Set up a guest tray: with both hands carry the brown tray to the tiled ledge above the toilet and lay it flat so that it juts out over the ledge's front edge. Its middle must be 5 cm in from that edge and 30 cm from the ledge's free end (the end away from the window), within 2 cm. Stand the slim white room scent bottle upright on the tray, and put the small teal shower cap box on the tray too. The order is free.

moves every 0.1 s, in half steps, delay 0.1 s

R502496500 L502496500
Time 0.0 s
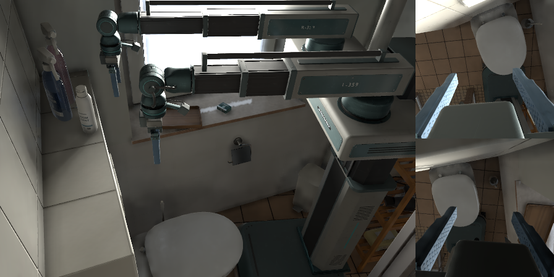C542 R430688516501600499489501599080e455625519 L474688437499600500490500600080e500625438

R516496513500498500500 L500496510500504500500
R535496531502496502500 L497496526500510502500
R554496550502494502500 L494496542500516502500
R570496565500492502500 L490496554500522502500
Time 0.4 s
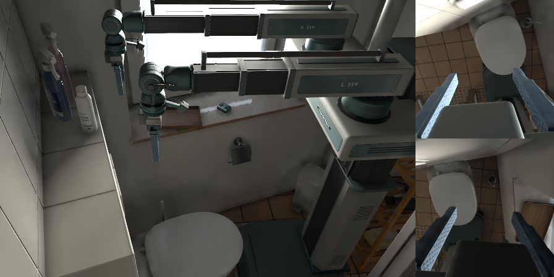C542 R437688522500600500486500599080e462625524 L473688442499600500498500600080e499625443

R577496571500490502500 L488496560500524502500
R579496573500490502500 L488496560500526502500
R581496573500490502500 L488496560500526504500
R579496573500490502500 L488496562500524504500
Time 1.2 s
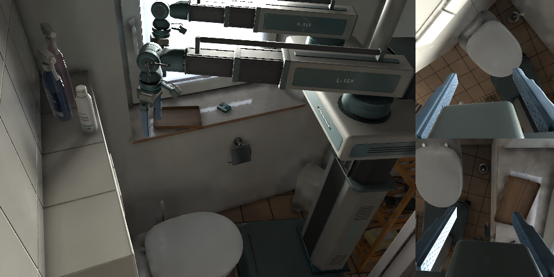C542 R471687554496600498471500596080e499625552 L467687469496600502536500593080e495625465

R579496571500490502500 L488496560502526502500
R579496571500490502500 L488496560502526502500
R581496573500490502500 L488496560502524504500
R579496571500490502500 L488496560502524504500
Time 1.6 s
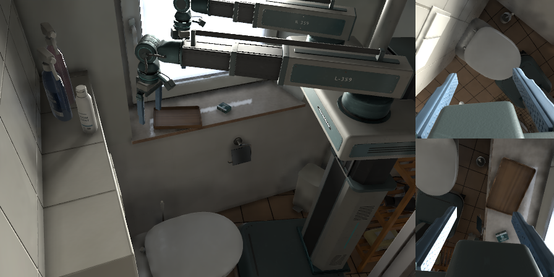C542 R486687569494600497465501594080e512625562 L464687481495600503551500586080e492625472

R579496571500490502500 L490496562502526502500
R579496573500490502500 L488496560502526502500
R579496573500490500500 L488496560502524502500
R579496569502490500500 L490496560502524502500
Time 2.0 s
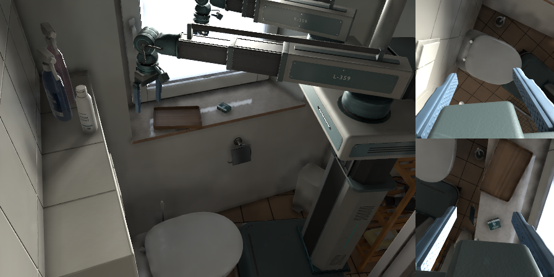C542 R505687587492600495457501590080e533625579 L460687496493600506568500573080e489625486

R581498569502490502500 L490496560502526502500
R583498571500490502500 L490498560502526502500
R581498571500490502500 L488496560502524502500
R579496571500490502500 L488496562504524500500
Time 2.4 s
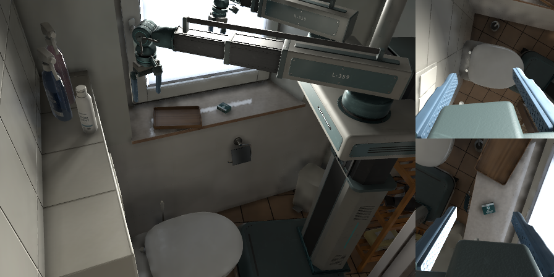C542 R523687603490599494450500586080e549625591 L458687510493599508581501558080e485625496

R579496571500490500500 L490496560504526500500
R579496571500490500500 L490496558502526502500
R579496571500490500500 L490496558502524502500
R581498571498490500500 L488496560504524502500
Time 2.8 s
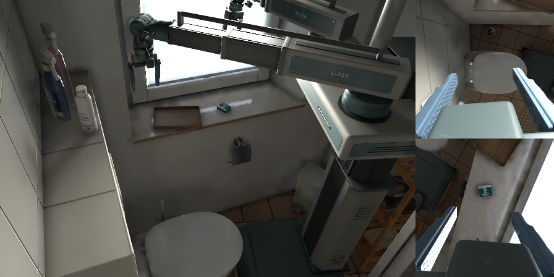C542 R540687620490599493443500582080e562625604 L455687524495599511591500541080e481625507

R581498569498490502500 L488496560504526500500
R581496571500490502500 L490496560502526500500
R578496567500490500500 L490496558502524502500
R574496565500492500500 L490496554504522502500
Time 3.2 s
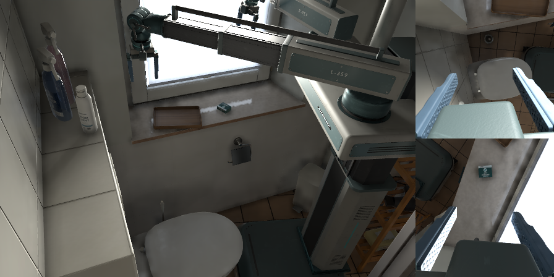C542 R558687636488599490437500577080e576625619 L452687538497599513597500522080e476625518

R562496554500492500500 L492496546504520500500
R551496540500494500500 L495496534502516500500
R531496523 L497496520
R514496509 L500496506500502500500
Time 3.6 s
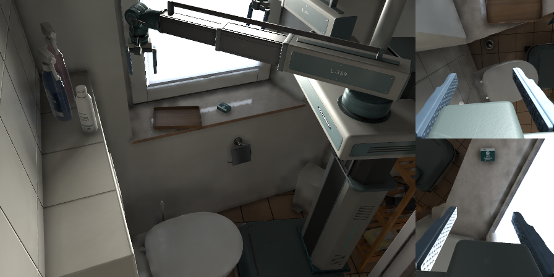C542 R568687646488599489434500575080e584625628 L450687546498599515599500511080e473625524

hold
hold
hold
R502500498 L502500498
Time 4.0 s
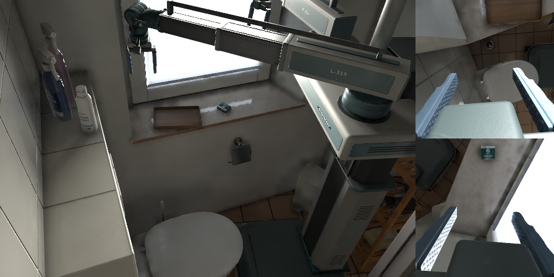C542 R568687646488599489434500575080e584625628 L450687546498599515599500511080e473625525

R502506498e498510500 L502506498e500510500
R502518496e498520500 L502518498e500520500
R500528496e500532502 L502528498e500532500
R500538498e498538502 L502538498e500538500
